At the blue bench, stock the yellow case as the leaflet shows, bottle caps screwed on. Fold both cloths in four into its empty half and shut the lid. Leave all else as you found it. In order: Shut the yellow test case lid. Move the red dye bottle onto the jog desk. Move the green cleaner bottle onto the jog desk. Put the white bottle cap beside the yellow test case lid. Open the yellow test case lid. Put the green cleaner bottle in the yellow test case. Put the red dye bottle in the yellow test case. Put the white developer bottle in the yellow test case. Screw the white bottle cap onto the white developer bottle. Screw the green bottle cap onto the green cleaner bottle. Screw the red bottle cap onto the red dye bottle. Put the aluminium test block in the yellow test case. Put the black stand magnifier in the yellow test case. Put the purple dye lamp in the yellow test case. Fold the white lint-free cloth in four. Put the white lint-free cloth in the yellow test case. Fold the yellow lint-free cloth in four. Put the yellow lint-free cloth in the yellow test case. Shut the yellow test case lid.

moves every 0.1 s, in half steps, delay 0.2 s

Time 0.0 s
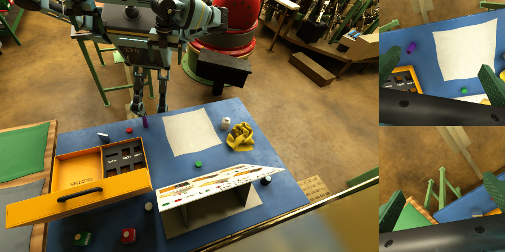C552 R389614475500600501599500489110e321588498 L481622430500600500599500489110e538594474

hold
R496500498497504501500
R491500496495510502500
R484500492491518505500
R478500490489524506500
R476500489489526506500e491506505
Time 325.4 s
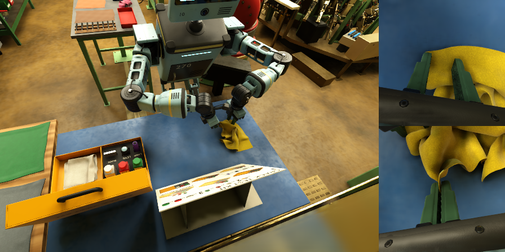C552 R545691398542590514531500405002e446649401 L569703413500600500544500410025e628637462

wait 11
L501508498
hold
L502506501
hold
hold
hold
hold
L500508500
hold
hold
L502506501
hold
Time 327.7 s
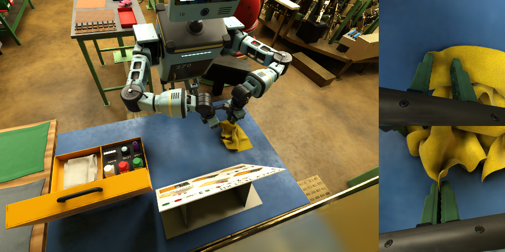C552 R545691398542590514531500405002e446649401 L569703413500600500544500410025e628637462

hold
hold
L500508500
hold
hold
L502506501
hold
hold
hold
L500508500
hold
hold
L502506501
hold
hold
hold
L500508500
hold
hold
L502506501
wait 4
L500508500500500500494
hold
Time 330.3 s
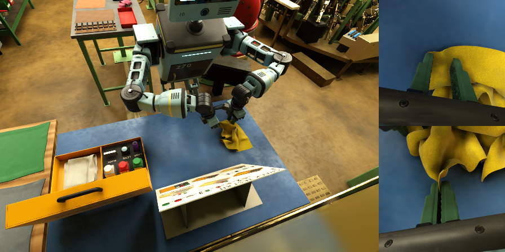C552 R545691398542590514531500405002e446649401 L570703413499600500543500410025e628638462

hold
hold
L503506499501500498495
hold
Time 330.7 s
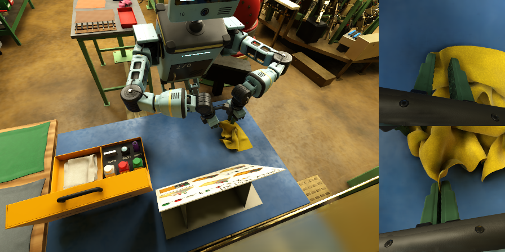C552 R545691398542590514531500405002e446649401 L570703413500600500543500410015e628638462

hold
hold
L500508500500500500495
L501508498
hold
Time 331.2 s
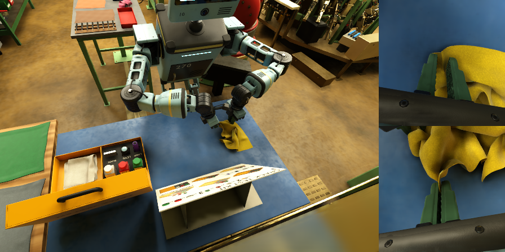C552 R545691398542590514531500405002e446649401 L570703413500600500543500410010e627637462

L502506501
L502506501502500501497
L503506499502500501497
hold
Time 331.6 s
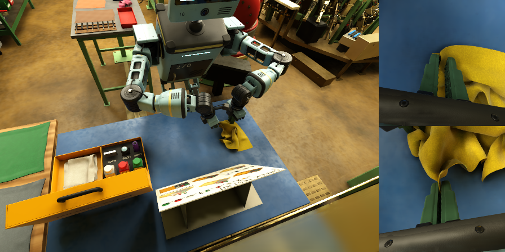C552 R545691398542590514531500405002e446649401 L570703412500600500543500410006e627638462

L500508500
L500508500500500500495
hold
L502506501
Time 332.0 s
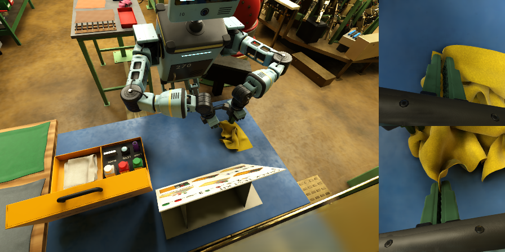C552 R545691398542590514531500405002e446649401 L570703412499600500543500410002e627638462

hold
hold
L500508500
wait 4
R487492500498500504500 L501490503500504500500
R472482503497500505500 L500472504501510498500
R459472503497500507500 L498452504501514498500
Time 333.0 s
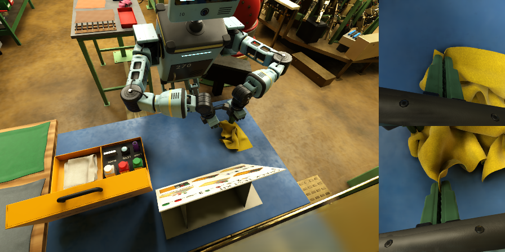C552 R544691398541590513531500405002e445648400 L570702412499600500542500409002e628637462

R451466506498500510500 L496442505500514500500
R454458510497500512500 L496438509500512500500
R460454510498500510500 L496438514500510500500
R472448513498500508500 L495440515e500466504
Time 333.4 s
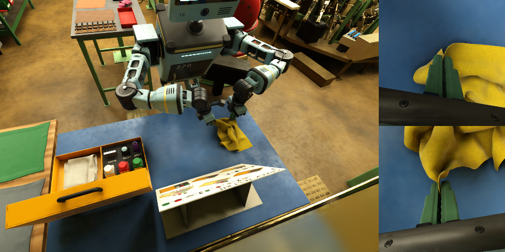C552 R535684399536593511531500405002e439643401 L570692413500600500534500406002e628632463

R481446518499500506500 L494440517e503464508
R486444520497500505500 L493440519e501464507
R489442519497500505500 L493442519
R491442520500500504500 L493442519
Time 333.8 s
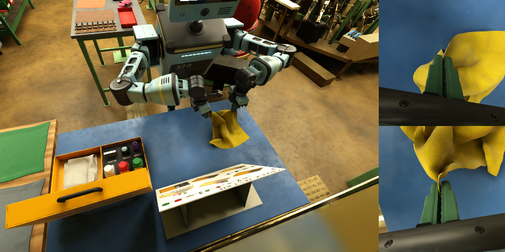C552 R530673402531595510531500405002e437636401 L568678417500600500531500405002e629624464

R491442520500500504500 L493442519
R489442519499500506500e503456503 L493440519
R488442521 L493440519
R491442520498500504500 L493440519
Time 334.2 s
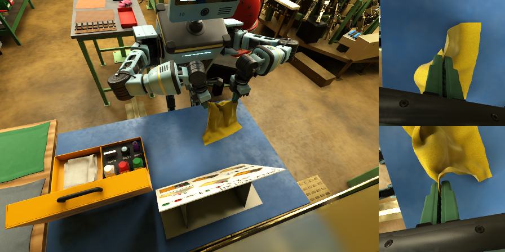C552 R527660406527596509531500405002e438627401 L567665421500600500531500405002e628618466

R489444519497500505500 L492442518
R489442519 L494442517
R491442520500500504500 L494440517e493464510
R491442520499500506500 L492440518e491460511
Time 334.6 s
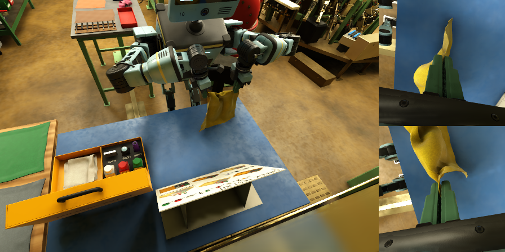C552 R524645411524597507531499405002e439619402 L566650425500600500531500405002e627612467

R489444519 L493442519
R491454516498500504500 L495454515
R495468511 L496468509
R497484505 L498484504
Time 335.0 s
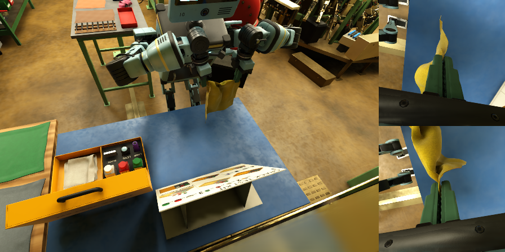C552 R522634415520598506531500405002e441612404 L564638429500600500531500405002e626605469

hold
hold
hold
hold
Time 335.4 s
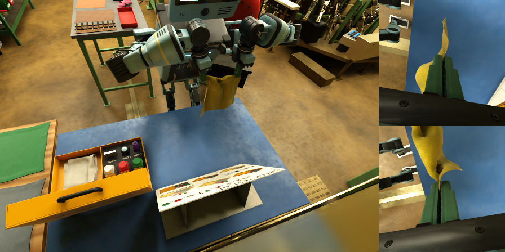C552 R522631416520598506531500405002e442611404 L564636430500600500531500405002e625604469

hold
hold
hold
hold
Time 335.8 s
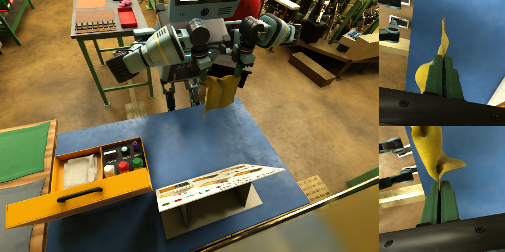C552 R522631416520598506531500405002e442611404 L564636430500600500531500405002e625604469

hold
hold
hold
hold
